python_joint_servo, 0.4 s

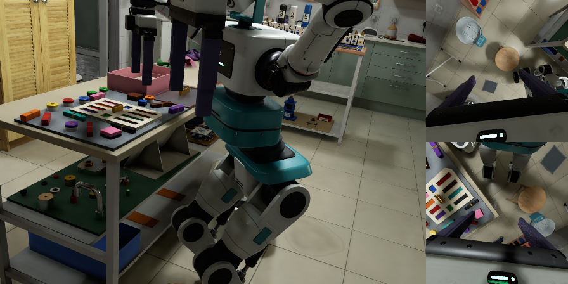R joints 120 15 -88 95 -60 97 -98, 374 -11 238, 0 0 -100, 0 100 0, 128. L joints -13 132 22 75 129 -103 2, 405 472 324, 0 0 -100, 0 -100 0, 128. Torso joints 255. Base. Camera 629 1069 508, -39 -84 -38, -92 38 10
right.servo_j([2.090, 0.265, -1.538, 1.651, -1.055, 1.689, -1.711])
right.gripper.move(0.128)
left.servo_j([-0.229, 2.297, 0.382, 1.302, 2.244, -1.804, 0.041])
left.gripper.move(0.128)
torso.move(0.255)
base.move(0.000, 0.000, 0.000)

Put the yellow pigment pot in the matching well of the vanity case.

right.servo_j([2.052, 0.332, -1.591, 1.484, -1.110, 1.684, -1.645])
